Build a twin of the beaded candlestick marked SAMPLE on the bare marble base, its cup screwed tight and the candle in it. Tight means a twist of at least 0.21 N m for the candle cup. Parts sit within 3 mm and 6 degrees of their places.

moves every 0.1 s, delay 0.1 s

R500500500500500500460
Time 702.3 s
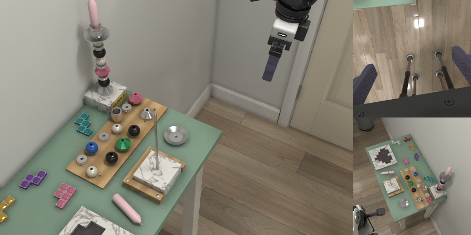C548 R555671443490599498536506593110e633640491

R495502502500499501460
R487506504500498502460
R477511507501497505500
R467515510502495508500
R459518513502493511500
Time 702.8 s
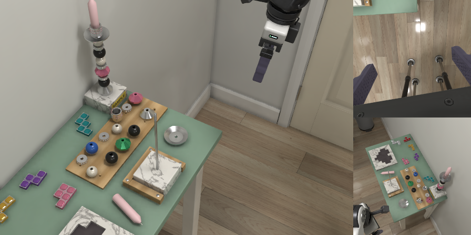C548 R548674445485599498533507594110e630642492

R454519514503491514460
R452520515503490515461
R453519514503490516500
R454518514503490516500
R455518514503490516500
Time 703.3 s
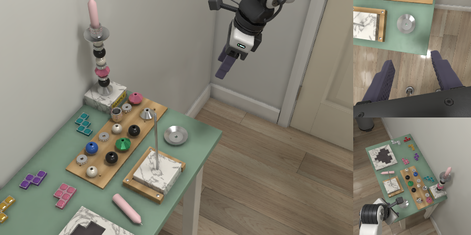C548 R524684453462593498515508599054e622652496

R454518513503490516500
R453518513503490516500
R455516513503490515500
R458515513503491514500
R463513511502493511500
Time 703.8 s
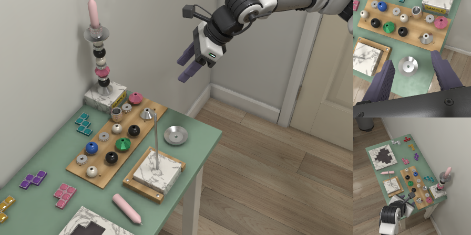C548 R500693460440580494495504600054e616667499

R469512509502495509500
R476509508501497507500
R483506506501498505500
R490504503
hold
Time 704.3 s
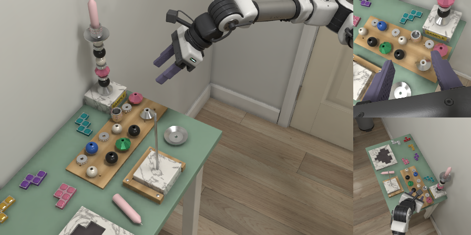C548 R487699464431572491487500599054e610676499

R499500500
hold
hold
R498505500
R496513501
R493524502
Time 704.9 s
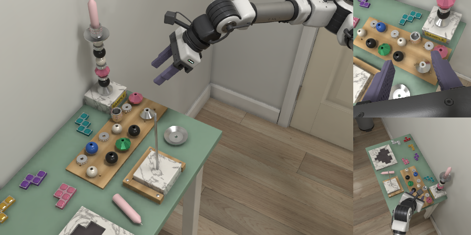C548 R486700464431572492488500599054e609677499

R490533502
R488538502
R488540503
R490537503500501500500
R491531502
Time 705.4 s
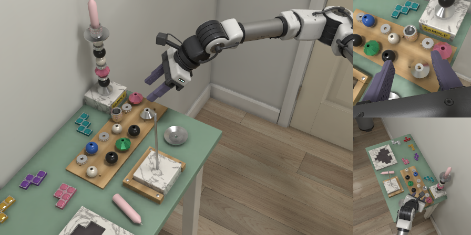C548 R481718465431572491488500599054e606686498

R493523501
R495517501500500501500
R497510501
R499505500
hold
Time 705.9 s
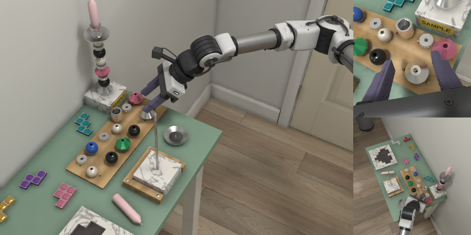C548 R478728466431572492488500599054e605693497

hold
R500500500
R500505500
R501511500
R501517501
R500520500
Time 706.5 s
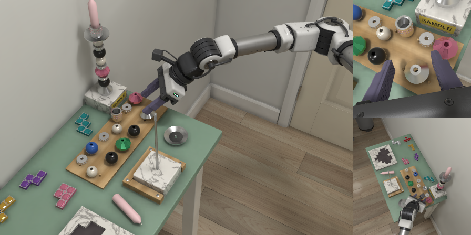C548 R478730466431572492488500599054e605694496

R500519500
R500514500
R500510501
R500506500
hold
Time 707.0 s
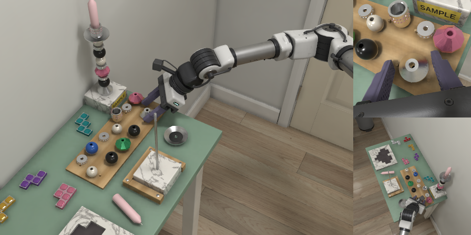C548 R478739466431572492488500599054e605699496

R500500500
hold
hold
R500500500500501500482
hold
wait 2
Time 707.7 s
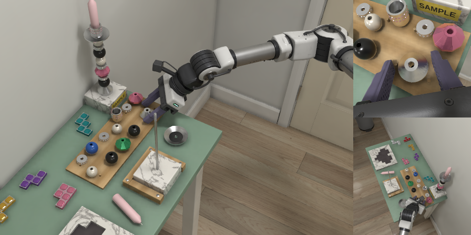C548 R478739466431572492489500599054e605699495

hold
hold
R500495500500500500492
R500487500
R500476498
R501467494500499499500
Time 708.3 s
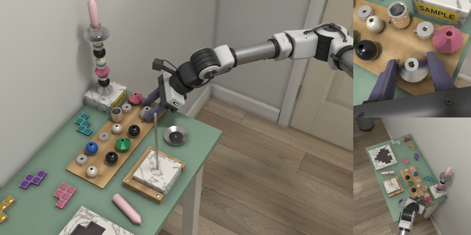C548 R478737466431572493489500599043e605698496

R501460487
R501457479
R500457472
R499458467500499500500
R499460465
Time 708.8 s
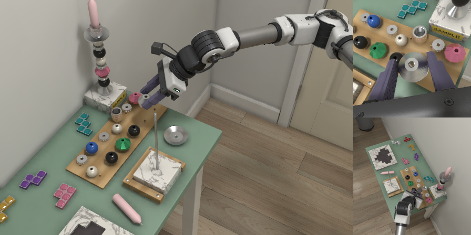C548 R478717458431572492488500599043e601686497

R498462464
R498463463
R498463462500499500500
R498463462
R499464461
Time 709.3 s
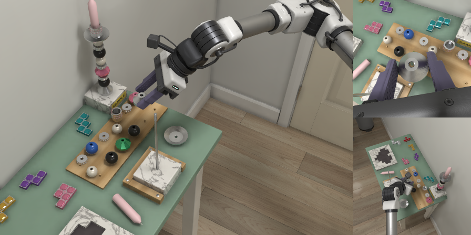C548 R477696439431572491487500599043e590674493

R501467462
R503471464500499500500
R504475469
R504480474
R504485480
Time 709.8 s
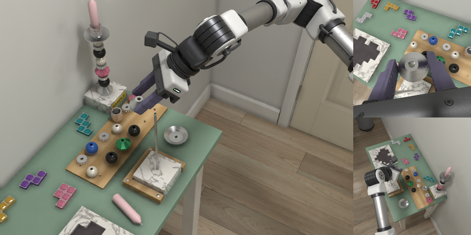C548 R478680420431572491486500599043e580661487

R504489485
R503493491
R501497496
R500500499
hold
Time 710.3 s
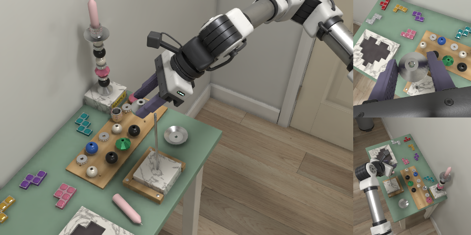C548 R480675413431572491486500599043e577657484

hold
R511501501
R521503502
R520505502
R511507501
R504508500
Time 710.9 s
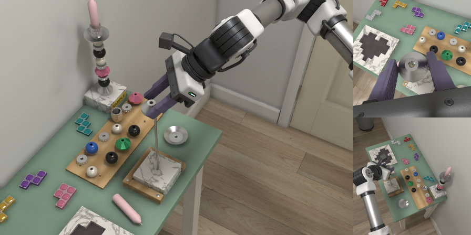C548 R486676413431572491486500599043e580658486

R501507500
R500507500
R500507500
hold
hold
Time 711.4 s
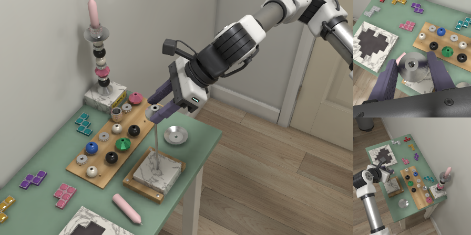C548 R487680413431572490486500599043e581659487

hold
R500508500
R500517500
R500528500
R500536500
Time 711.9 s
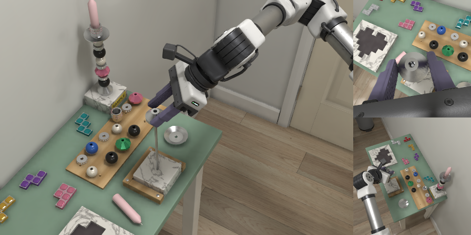C548 R487683413431572491486500599043e581661488

R500542500
R500546500
R500547500
R500545500
R500541500
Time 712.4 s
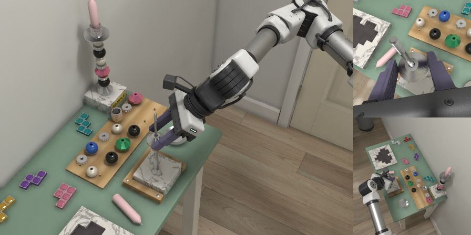C548 R487705413431572491486500599043e582673489

R500537500
R500533500
R500529500
R500524500
R500519500
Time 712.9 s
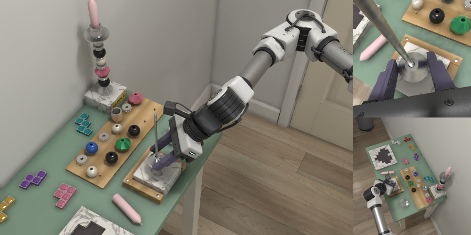C548 R487724413431572491486500599043e582684490

R500515500
R500512500
R500506500
hold
hold
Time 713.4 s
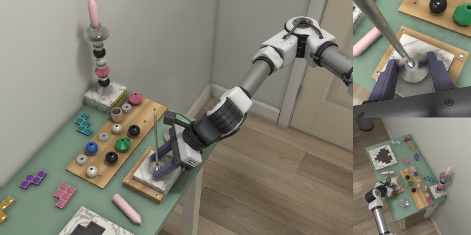C548 R487731413431572491486500599043e583689489

R500501500499500500510
R500501500499500500509
R500501500500500500500
hold
hold
hold
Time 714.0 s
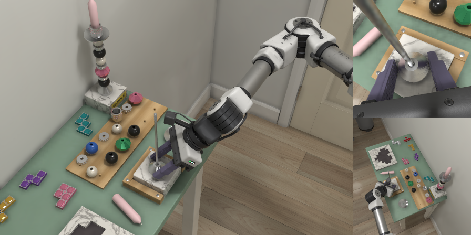C548 R487731413431572490486500599052e583689489

R504497500
R510493501
R515488504e512491507
R516486507500499500500e515488508
R513485512e519488510
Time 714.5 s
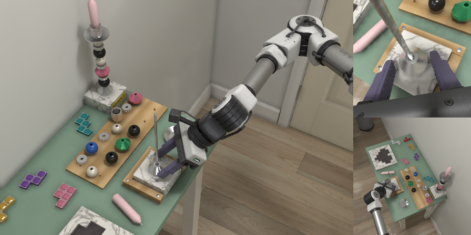C548 R490729414431572490486500599052e586688491

R508485520500499500500e522489510
R499487529500498500500e524488510
R489492535500497500500
R479498538500497500500
R471504538500497500500
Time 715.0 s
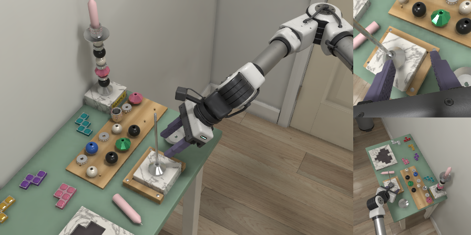C548 R492722426431572488483500598052e597682496

R467508534500497500500
R468510529500497501500
R472510524500498501500
R476509520500499500500
R481506516500499500500
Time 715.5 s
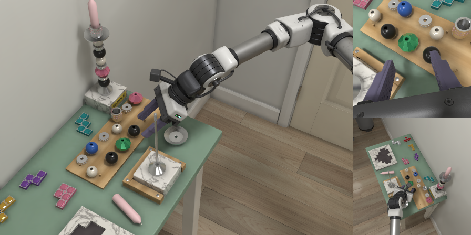C548 R477726443432571484478500597052e596683495

R486504512e495500498
R492502508e497497499
hold
R500502500500500500500
R500500500
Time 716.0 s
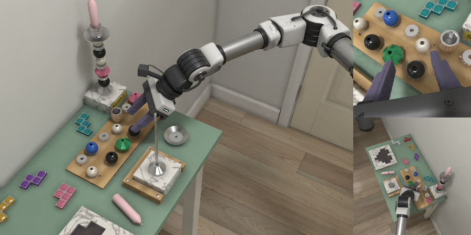C548 R470728448432571484477500597052e593683494

hold
R500503500500500500492
R499508500
R499514500
R499518499
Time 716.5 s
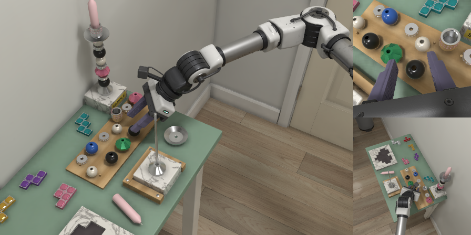C548 R470730448432571484477500597044e593684494

R500518499
R500515500
R500512501
R500507500
R500504500
